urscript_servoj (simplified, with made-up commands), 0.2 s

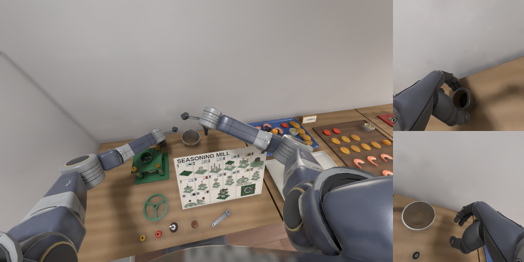R joints 36 57 -83 100 22 -93 76, 524 -139 222, 0 0 -100, 93 -37 0, 32, tips 15 23 124, 24 70 125, 6 70 126, -10 40 66, -21 39 60. L joints 18 56 -96 51 24 -52 82, 625 136 34, 0 0 -100, -95 -32 0, 59, tips 15 -9 125, 24 -85 126, 6 -82 125, -10 -40 66, -22 -40 60. Torso joints 767. Base. Camera 109 -13 762, 61 -10 -79, -17 -99 0
right: servoj([0.6196, 0.9984, -1.4497, 1.7405, 0.3794, -1.6219, 1.3249])
right: rq_move(171)
right: set_thumb([0.015, 0.023, 0.124])
right: set_index([0.024, 0.070, 0.125])
right: set_middle([0.006, 0.070, 0.126])
right: set_ring([-0.010, 0.040, 0.066])
right: set_little([-0.021, 0.039, 0.060])
left: servoj([0.3173, 0.9785, -1.6830, 0.8919, 0.4228, -0.9021, 1.4246])
left: rq_move(97)
left: set_thumb([0.015, -0.009, 0.125])
left: set_index([0.024, -0.085, 0.126])
left: set_middle([0.006, -0.082, 0.125])
left: set_ring([-0.010, -0.040, 0.066])
left: set_little([-0.022, -0.040, 0.060])
set_torso([0.767])
set_base([0.000, 0.000, 0.0000])

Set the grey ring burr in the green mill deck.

right: set_index([0.024, 0.071, 0.125])
right: set_little([-0.021, 0.039, 0.059])
left: rq_move(118)
left: set_thumb([0.015, -0.014, 0.125])
left: set_index([0.024, -0.082, 0.126])
left: set_middle([0.007, -0.076, 0.125])
left: set_little([-0.021, -0.040, 0.060])
